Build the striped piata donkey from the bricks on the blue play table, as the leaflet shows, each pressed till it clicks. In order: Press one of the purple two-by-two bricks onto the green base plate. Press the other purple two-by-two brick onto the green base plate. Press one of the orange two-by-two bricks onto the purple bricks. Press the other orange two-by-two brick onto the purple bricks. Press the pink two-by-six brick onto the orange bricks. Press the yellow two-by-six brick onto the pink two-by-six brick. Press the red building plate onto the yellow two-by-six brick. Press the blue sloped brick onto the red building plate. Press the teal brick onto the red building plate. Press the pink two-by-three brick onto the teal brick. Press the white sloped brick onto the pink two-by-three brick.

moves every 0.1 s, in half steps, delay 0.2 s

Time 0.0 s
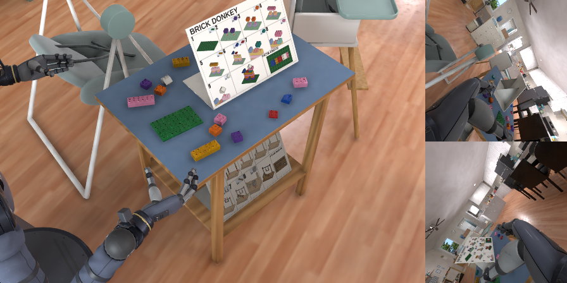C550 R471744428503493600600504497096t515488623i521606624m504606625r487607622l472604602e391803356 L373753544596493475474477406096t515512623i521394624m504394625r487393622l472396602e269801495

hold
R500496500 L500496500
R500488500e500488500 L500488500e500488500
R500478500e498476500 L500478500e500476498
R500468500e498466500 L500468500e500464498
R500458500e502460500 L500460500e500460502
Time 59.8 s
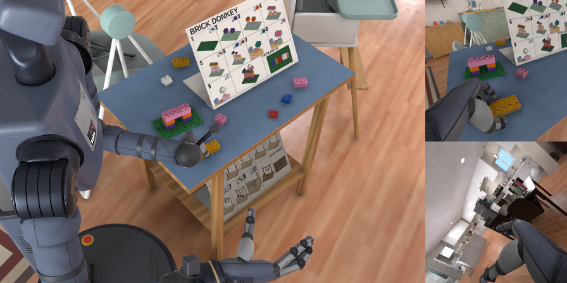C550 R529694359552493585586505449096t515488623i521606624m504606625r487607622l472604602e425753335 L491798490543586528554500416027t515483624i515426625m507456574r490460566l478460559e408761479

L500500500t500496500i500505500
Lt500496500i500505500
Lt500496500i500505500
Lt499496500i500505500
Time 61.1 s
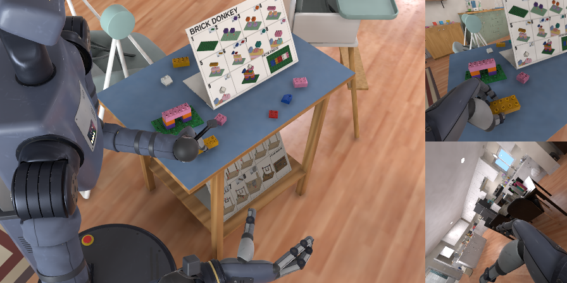C550 R529694359552493585586505449096t515488623i521606624m504606625r487607622l472604602e425753335 L488794494543586527553500415014t515475624i516435625m507456569r490460562l479460556e404761481

L449446573500504500500t505466486m500500497r500499497l500499498
L455444574500504500500
L458456571m500500497l500499498e449484528
L457474565502502500500e446482514
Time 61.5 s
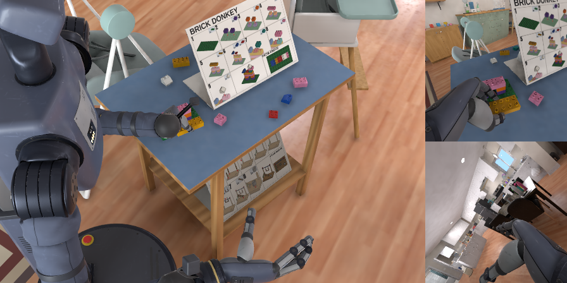C550 R529694359552493585586504449096t515488623i521606624m504606625r487607622l472604602e425753335 L476784509544586526551499414014t515475624i516435625m507456566r490460559l479460553e392759493

L464496546m500499498r500499499l500499499
L478510526
L490512511
L497506503500500502500r499499499
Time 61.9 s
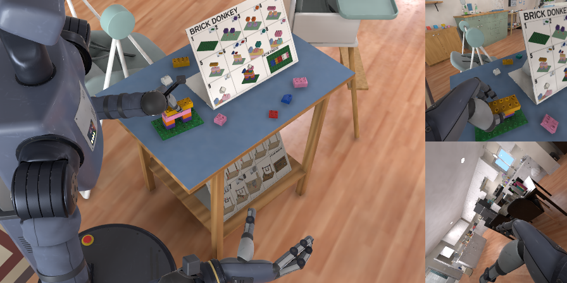C550 R529694359552493585586504449096t515488623i521606624m504606625r487607622l472604602e425753335 L467778522545586525549499413014t516474624i516435625m507456563r490459557l478459551e381755498

L500500500
hold
hold
L500504500500496500500
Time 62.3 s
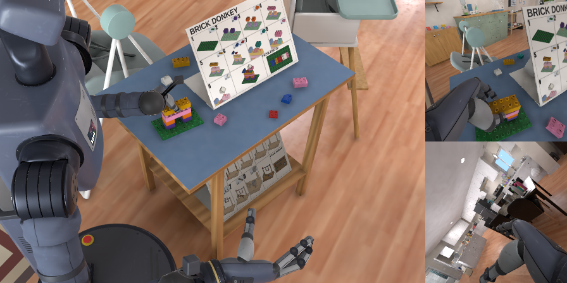C550 R529694359552493585586504449096t515488623i521606624m504606625r487607622l472604602e425753335 L466780524545586525549500413015t516474624i516435625m507455563r490458556l478458551e379754499

L500506500
L500506500500496500500
L500506500
L500508500
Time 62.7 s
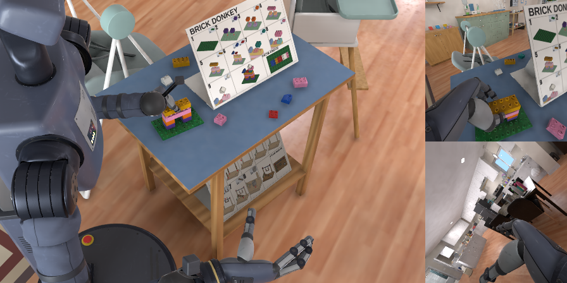C550 R529694359552493585586504449096t515488623i521606624m504606625r487607622l472604602e425753335 L466780524544586526551500414015t516474624i516435625m507455563r490458556l478458551e380754498

L500510500
L500512500
L500518500
L500524500
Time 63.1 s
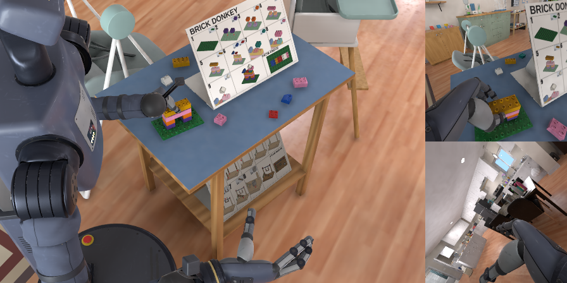C550 R529694359552493585586504449096t515488623i521606624m504606625r487607622l472604602e425753335 L466782524544586527552500414015t516474624i516435625m507455563r490458556l478458551e380754498

L500530500
L500534500
L500540500
L502542501
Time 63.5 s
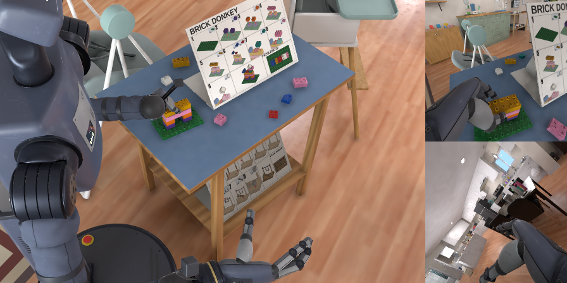C550 R529694358552493585586504449096t515488623i521606624m504606625r487607622l472604602e425753335 L466783523545585527552500414015t518474624i517435625m507455563r490458556l478458551e379754497

L502542500
L502544500
L502540501e499500502
L502522501e499500504
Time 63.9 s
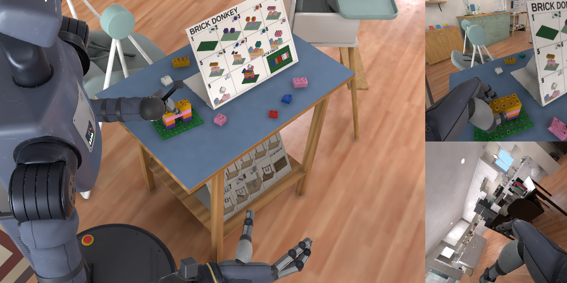C550 R528694358552493585586504449096t515488623i521606624m504606625r487607622l472604602e424753335 L466784524545585528551501414015t519475624i517435625m507455563r489458555l478458551e379754497

L502504500e500500502
L502502500
L502502500
hold
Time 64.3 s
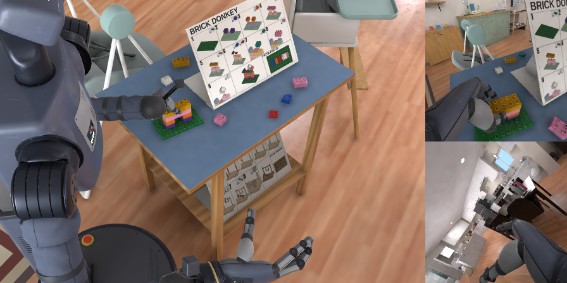C550 R529694359552493585586505449096t515488623i521606624m504606625r487607622l472604602e424753335 L466783524544586526551500414015t518475624i516435625m507455563r489458556l478458551e379754498

hold
L500512500
L500520500
L500526500498500500500
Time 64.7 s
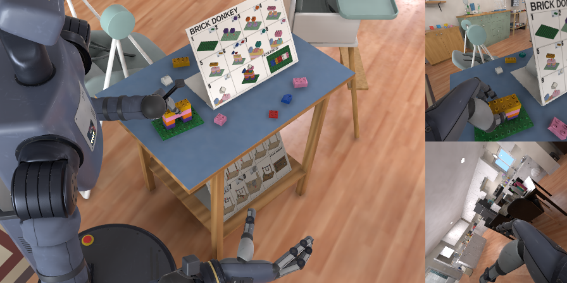C550 R529694359552493585586504449096t515488623i521606624m504606625r487607622l472604602e425753335 L466783524544586527551500414015t517475624i516435625m507455563r489458556l478458551e379754498

L500534500
L502542500
L502550500
L502556500
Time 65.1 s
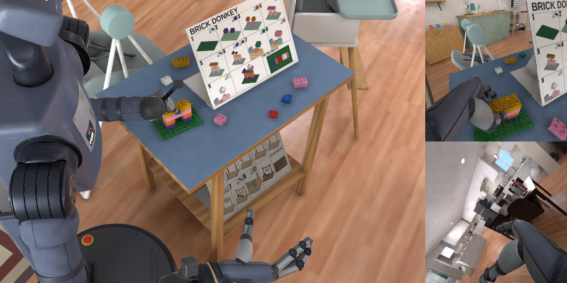C550 R528694358552493585586504449096t515488623i521606624m504606625r487607622l472604602e424752335 L466784524545585527551500414015t519475624i517435625m507455563r489458555l478458551e379754497

L502564500
hold
L506506507498500500500
hold
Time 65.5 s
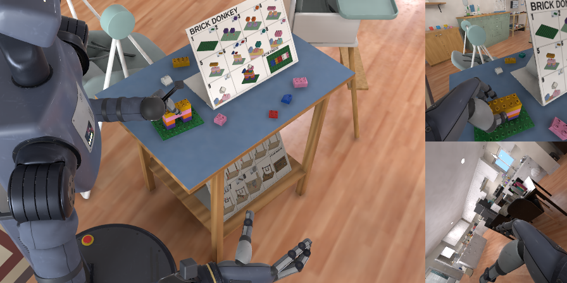C550 R528694357552492585586504449096t515488623i521606624m504606625r487607622l472604602e424752335 L466784524544585528551501414015t519476624i517436625m507455563r489458555l478458551e379754497

hold
hold
hold
L500506500
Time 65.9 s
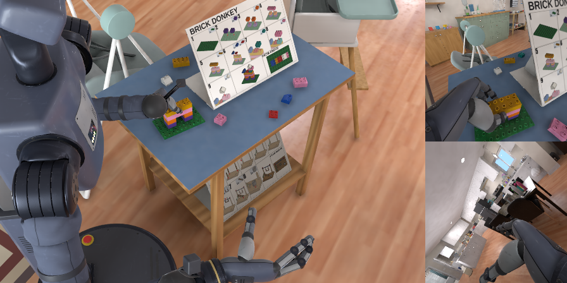C550 R529694359552493585586504449096t515488623i521606624m504606625r487607622l472604602e425753335 L467784525544586527551501414015t519475624i516436625m507455563r489458556l478458551e380755497

L500504502
L500502500
L500500500
Lt500482495i502518494
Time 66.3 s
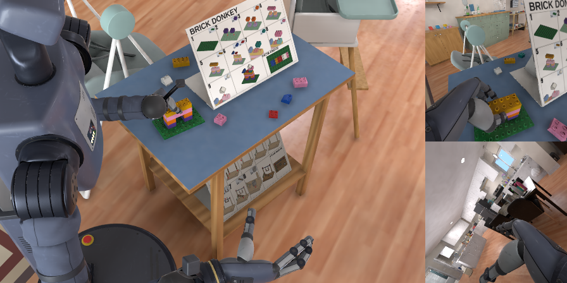C550 R529694359552493585586504449096t515488623i521606624m504606625r487607622l472604602e425753335 L467783525544586527551501414015t518475624i516436625m507455563r489458556l478458551e379754497

L500498500t501500500i500501500
Lt500502500i500499500
Lt501502500i501497500
Lt500503500i500497500
Lt499505500i500493500m500501503r500501502l500501501
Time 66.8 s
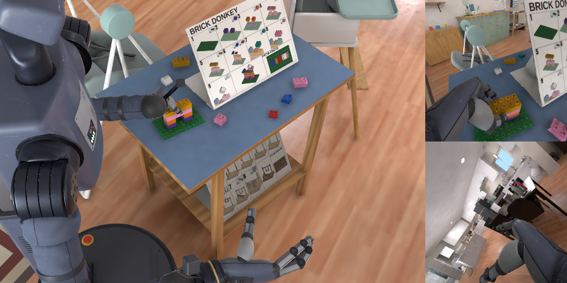C550 R529694359552493585586504449096t515488623i521606624m504606625r487607622l472604602e425753335 L467783525544586527551501414019t518478624i516434625m507455563r489458556l478458551e379754497

L500492500t498504500m500501507r500502506l500500503
L498478500t497501500i499495500m500502507r500501505l500501504
L503470495m499501507l501503504e510502506
L512468482498500500500m499500505r500500502l501502505e523506500
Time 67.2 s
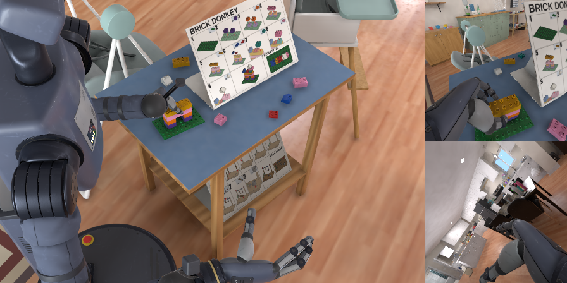C550 R529694359552493585586504449096t515488623i521606624m504606625r487607622l472604602e425753335 L467782524544586527551501414026t517482624i516427625m507456567r490459559l478459553e379754497

L518474475i500499500r500500502
L520488472499500502500
R500502500 L515502478499500502500m500500501r500500502l501500502
L506512490498500500500r500500502
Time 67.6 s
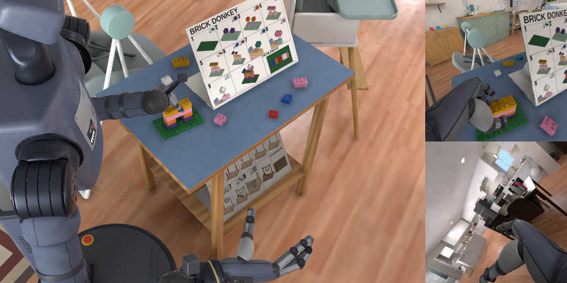C550 R529694359552493585586504449096t515488623i521606624m504606625r487607622l472604602e424752335 L469776521544586526551500414026t516481624i515425625m506457573r490459563l478461558e383755496

L500516498
L498514500r500500502
L500512500
L500512500
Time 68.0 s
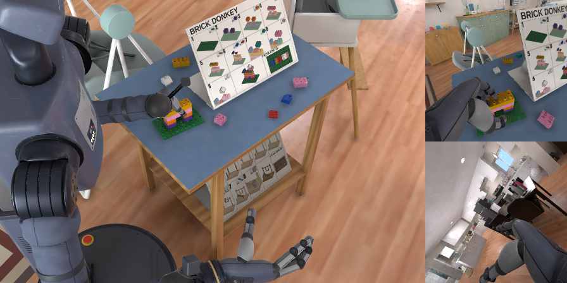C550 R529694359552493585586504449096t515488623i521606624m504606625r487607622l472604602e424752335 L470778518543587525551500414026t516481624i515425625m506457574r490459565l479461560e386757494

L500518500
L502524500
L502528500i498499501
L502534500
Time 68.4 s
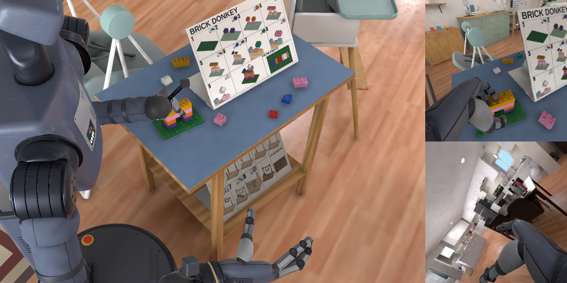C550 R529694359552493585586504449096t515488623i521606624m504606625r487607622l472604602e424752335 L470779519544586527551501414025t515481624i517426625m506457574r490459566l479461560e385756494

L504538501i497498501
L504544501e495500505
L504550501i496496501
L504554501
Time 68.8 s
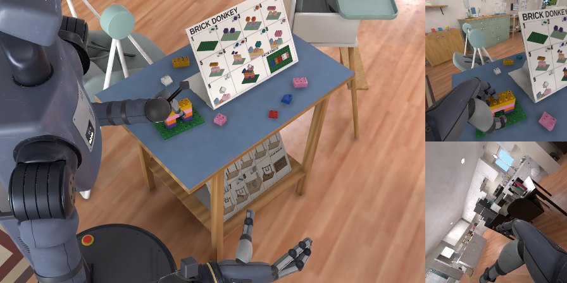C550 R528694358552493585586504449096t515488623i521606624m504606625r487607622l472604602e424752335 L470779519544585529552503414025t515481624i517427625m506457574r490459566l479461560e385756494

L506556499i495495502
Li494494502
L506538500i493494502
L506508500i492494502
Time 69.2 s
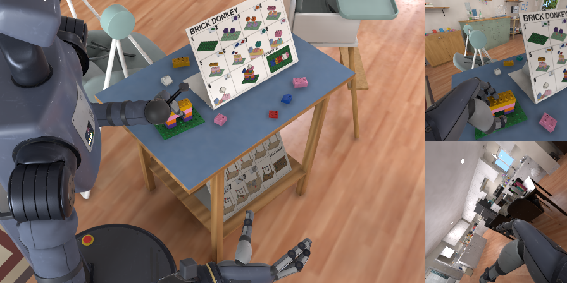C550 R528694358552492585586504449096t515488623i521606624m504606625r487607622l472604602e424752335 L470779519544584531552504415024t515481624i518428624m506457574r490459566l479461560e385756495

L505482503i492494502
L500462502e510500508
L498458500i498499500
L498476499i501504499
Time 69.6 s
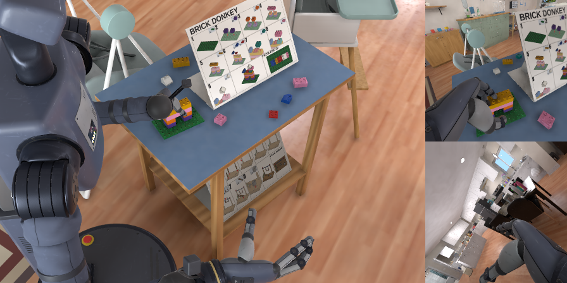C550 R530694359552493585586505449096t515488623i521606624m504606625r487607622l472604602e424753335 L471777519543587526551501414027t515481624i513421627m506457574r490459566l479461560e386757494

Li502505499
hold
hold
hold
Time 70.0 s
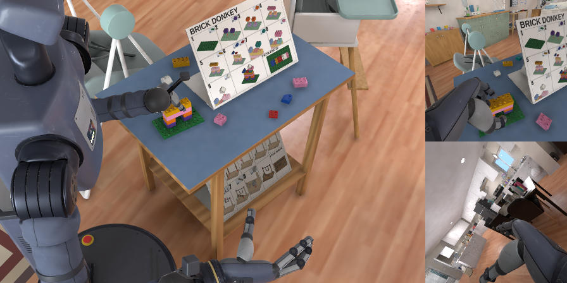C550 R529694359552493585586504449096t515488623i521606624m504606625r487607622l472604602e424752335 L470772519543587525551500414026t515481624i514424626m506457574r490459566l479461560e387757495

hold
Lt500503501i500496501
Lt500512502i500486501
Lt500523501i500476500
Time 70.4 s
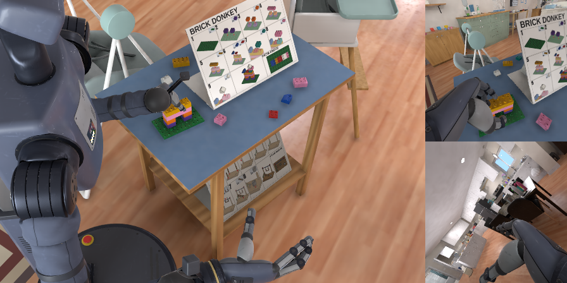C550 R529694359552493585586504449096t515488623i521606624m504606625r487607622l472604602e424752335 L470772519543587525551500414026t515481624i515425626m506457574r490459566l479461560e387757495

Lt500525498i500475497
Lt500519497
hold
hold
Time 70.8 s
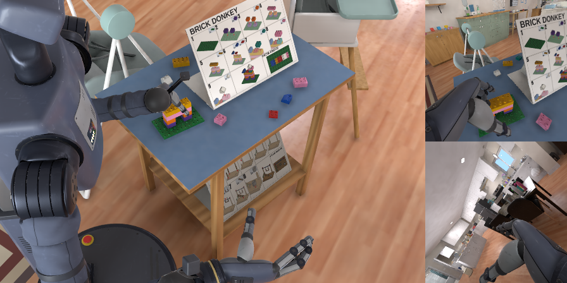C550 R529694359552493585586504449096t515488623i521606624m504606625r487607622l472604602e424752335 L470772519543587525551500414062t515505625i515399625m506457574r490459566l479461560e387757495

hold
L508488500500502500500t500497501i500504501
L521482503500504500500t500489501i500512501
L547502506500508500500i500512501
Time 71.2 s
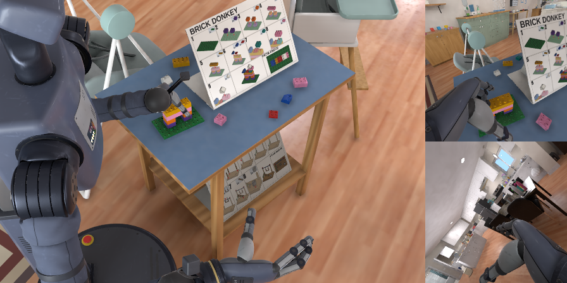C550 R529694359552493585586504449096t515488623i521606624m504606625r487607622l472604602e424752335 L470772519543587525551500414070t515512623i515397624m506457574r490459566l479461560e387757495

L575526512501514498500t500488500i500508499
L593538515504520493500t500491496i500508490e545504521
L597540516505524488500t500489490i500510485e539500531
L598538518506526484500t500488483i501510483e535498532
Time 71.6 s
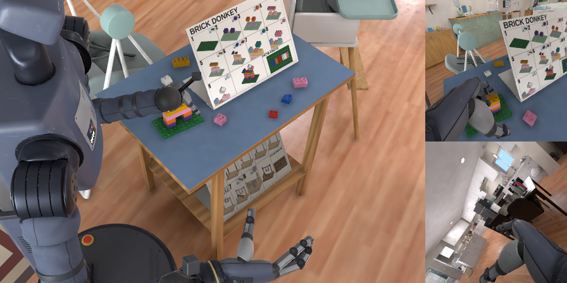C550 R529694359552493585586505449096t515488623i521606624m504606625r487607622l472604602e424752335 L483774520546586522544500410050t515499624i515410625m506457574r490459566l479461560e395758496

L598536520506528484500t500491486i500503493e533496533
L601534522501530489500t500496492i501503496e544494534
L603532523500530498500t499499500i500501500e558492534
L601530524499530511500t500493500i501508496m500500498r500500498l500500498e575488534
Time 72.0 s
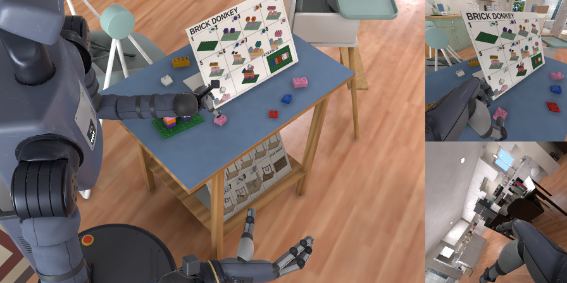C550 R529694359552493585586504449096t515488623i521606624m504606625r487607622l472604602e424752335 L504782524558580516526500403031t516485608i516421609m506457574r490459566l479461560e404758503

L598530520497530521500t500498500i500501500m500499500r500501500l500500499e589484531
L598528518498528525500t501491496i501507497m500500498r500500498l500500498e599478524
L598528518499526527500t501502498i500497500m500500502r500500501l500500501e603472517
L596528521500524523500i500497500m500500501e601468509
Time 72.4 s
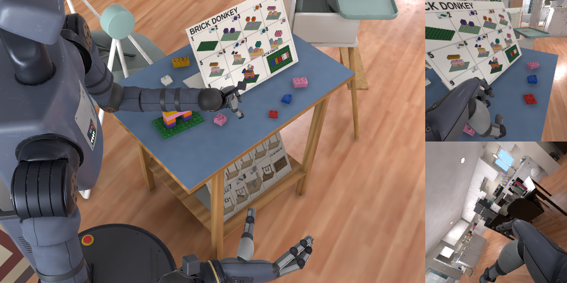C550 R529694359552493585586505449096t515488623i521606624m504606625r487607622l472604602e424752335 L526789528552586503505500400025t516481608i516426607m506456573r490460565l479461559e419756509

L590526522500520516500e592466503
L570524517500514508500e570470499
L547522513501510504500
L522514507
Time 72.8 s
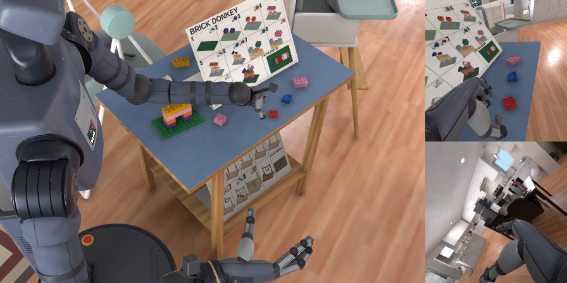C550 R529694359552493585586505449096t515488623i521606624m504606625r487607622l472604602e424753335 L545795532538592496489500401027t516482606i516424607m506456574r490460566l478461560e441749511

hold
hold
hold
L502510501
L506520500
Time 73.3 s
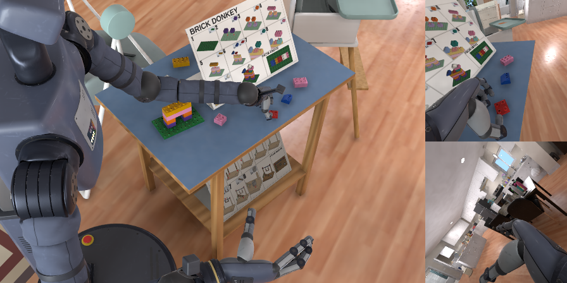C550 R529694359552493585586504449096t515488623i521606624m504606625r487607622l472604602e424752335 L550798533537593495486500401028t516482606i516423607m506456574r490460566l478461560e447746511

L510524499
L510524499
L508520498
L504514499
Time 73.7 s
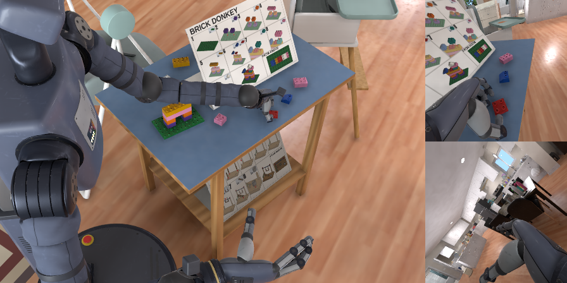C550 R529694359552493585586505449096t515488623i521606624m504606625r487607622l472604602e424752335 L551801533537593495486500401028t516482606i516423607m506456574r490460566l478461560e449746509

L502506500
hold
Lt499501500
hold
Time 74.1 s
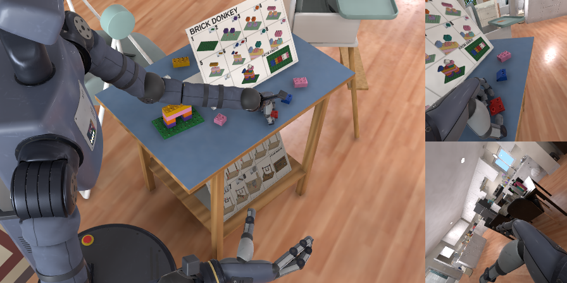C550 R529694359552493585586504449096t515488623i521606624m504606625r487607622l472604602e424752335 L552804533537593495486500401027t517482606i516423607m506456574r490460566l478461560e451745508

Lt500496500i500504500
Li500505500
L500508502
Lt500497500i500505500
Lt500497500i500505500
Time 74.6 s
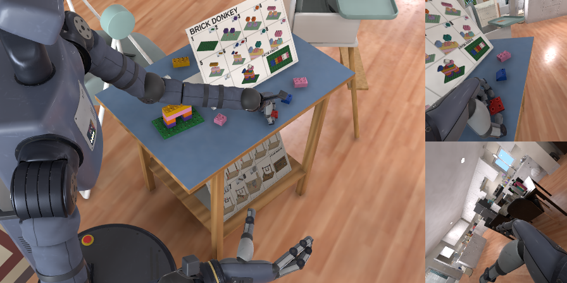C550 R529694359552493585586504449096t515488623i521606624m504606625r487607622l472604602e424752335 L552804532537593495486500401023t517480606i517427607m506456574r490460566l478461560e451745508

L499506502
Lt499502501i500504501
Li500504501
Li500505501
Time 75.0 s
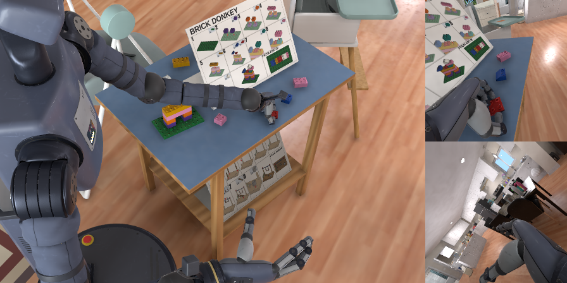C550 R529694359552493585586504449096t515488623i521606624m504606625r487607622l472604602e424752335 L552804532537593495486500401019t517478606i517432607m506456574r490460566l478461560e451745508

Li501505500
Li501505500
Lt499498500i500502499
Lt500494499i501505497m500500498r500500498l501499498
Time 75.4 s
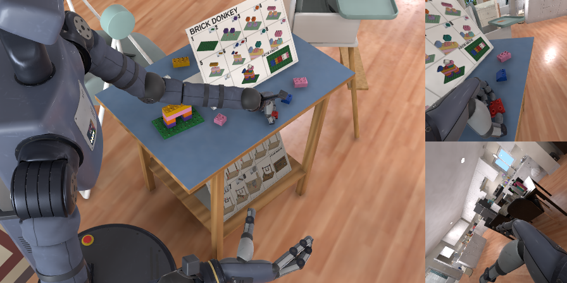C550 R529694359552493585586504449096t515488623i521606624m504606625r487607622l472604602e424752335 L552804533537593495486500401019t517480606i518436608m506457574r490460566l478461560e451745508

L498504499t500489497i501508495m500500497r500500497
L498492500i502510495m500500497l501499497
L495474503500496500500t499490496i502514494m500500497r500500497
L480450501500492500500t499492497i502513495m500500497r500500497l500500498
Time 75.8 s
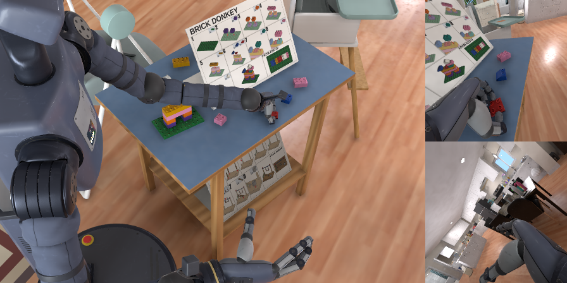C550 R529694359552493585586504449096t515488623i521606624m504606625r487607622l472604602e424752335 L552804532537593495486500401016t518477607i517435608m506456572r490459564l479460558e451745508

L458436496500488500500t499496497i502509496m500500497l500500498
L434436492500484500500t499497497i502509496m500500497r500500497l500500498
L414442493500480500500t499495497i502510495m500500497l500499498e436524515
L401452492500478500500t499494497i501511495m500500497r500499497l500499498e431522514
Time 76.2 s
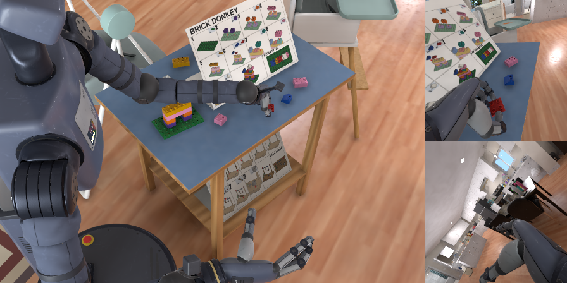C550 R529694359552493585586504449096t515488623i521606624m504606625r487607622l472604602e424752335 L546793532538593497493500400016t518476608i518435609m506456568r490460561l479460555e446747510

L397460492500476502500t499493496i502512494m500500497l500499498
L395466492500474502500t499492496i502513494r500499498l500499498
L394470490500472500500t500491495i503514493m500499498r500499498l500499498
L392474491498472500500e436516492
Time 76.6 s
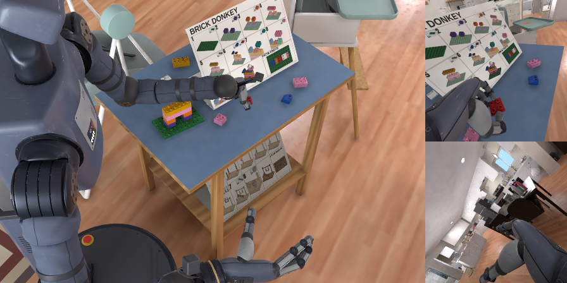C550 R529694359552493585586504449096t515488623i521606624m504606625r487607622l472604602e424752335 L525783531538593504509500400016t518476608i518435609m506456564r490459558l478459553e432752512

L390478491499472502500r500499499e436512494
L390482491500472502500t499491495r500499499e434512484
L390486491500472502500e430516452
L390492491500474502500e424516439
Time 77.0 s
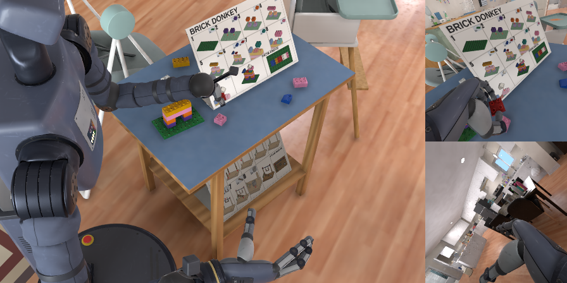C550 R529694359552493585586504449096t515488623i521606624m504606625r487607622l472604602e424753335 L502777529536593511529500404016t518476608i518435609m506455563r490458556l478458551e417756510

L390496489500476502500e420506453
L397506492500480500500e418498470
L412514494500482500500e422492479
L441526497500488502500
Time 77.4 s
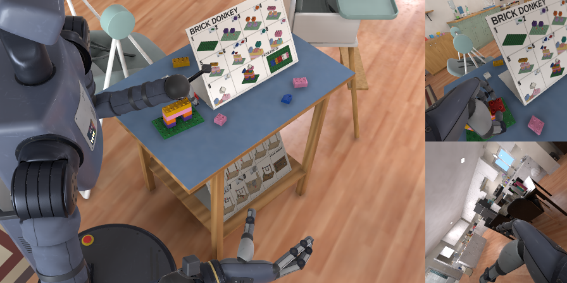C550 R529694359552493585586504449096t515488623i521606624m504606625r487607622l472604602e424752335 L478775527534593517546500411016t518476608i518435609m506455563r490457556l478458551e401758501

L470530497500494502500t499493496i501512494
L489522499t499494496i501511495
Lt499498497i501508496
hold
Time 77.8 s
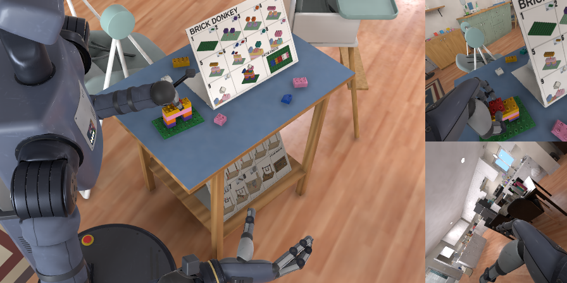C550 R529694359552493585586504449096t515488623i521606624m504606625r487607622l472604602e424752335 L467780527532593519552500414016t518476608i518435609m506455563r490457556l478458551e388757497

Li501509496
Lt499497498
L500500498501500498500
hold
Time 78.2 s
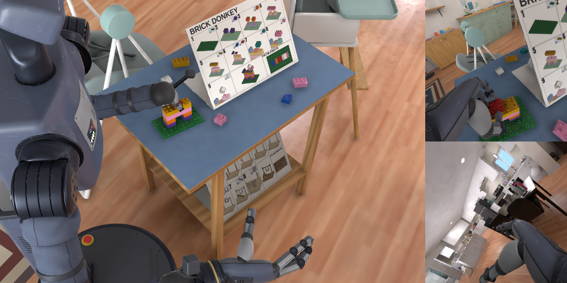C550 R529694359552493585586504449096t515488623i521606624m504606625r487607622l472604602e424752335 L467781527532593519552500414017t518477607i518435609m506455563r490457556l478458551e387757497

L501502496501500496500
hold
L502504500
L502504501
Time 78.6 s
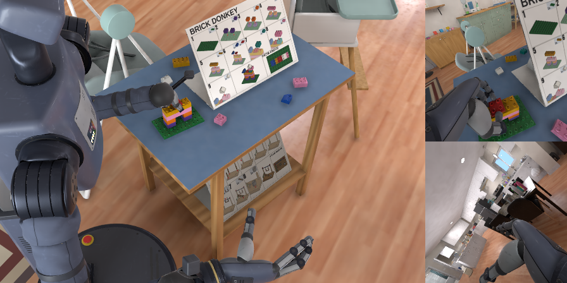C550 R529694359552493585586504449096t515488623i521606624m504606625r487607622l472604602e424752335 L468781526534592520552499414017t518477607i517435609m506455563r490457556l478458551e387757496

L500504502
L496502501
L496502499
L497502497
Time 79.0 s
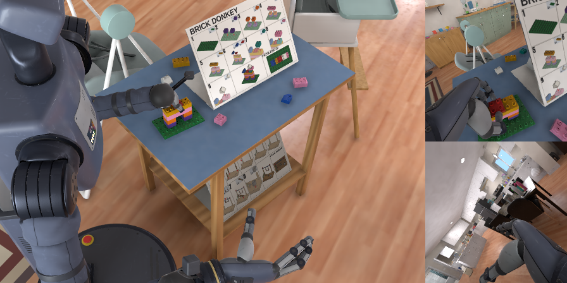C550 R529694359552493585586504449096t515488623i521606624m504606625r487607622l472604602e424752335 L468782526534592520552499414017t518477607i517435609m506455563r490457556l478458551e386757496

L501502496
L503504497t499495497i502509496
L502504500t499494497i502510496
L500506502t498493496i502512495
